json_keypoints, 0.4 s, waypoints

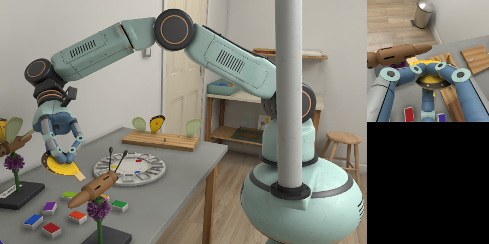R 321 492 1028, -71 40 -58, 55 83 -9, 1, tips 0 -9 145, 6 2 145, -8 5 147. Base. Camera -196 882 1299, 48 -83 -29, -86 -51 4
{"arm": {"points": [405.7, 443.9, 1098.0, 315.2, 483.9, 1029.4, 326.4, 501.0, 1027.6], "thumb": [0.0, -8.8, 145.1], "index": [6.3, 2.0, 145.4], "middle": [-8.0, 4.8, 146.8]}, "base": [0.0, 0.0, 0.000]}

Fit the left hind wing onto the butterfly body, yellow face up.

{"arm": {"points": [397.8, 443.2, 1093.5, 309.2, 483.8, 1022.8, 320.7, 500.0, 1020.5], "thumb": [0.0, -1.7, 141.4], "index": [-5.7, 1.7, 139.9], "middle": [7.0, -5.2, 136.8]}, "base": [-0.6, -0.3, 0.000]}
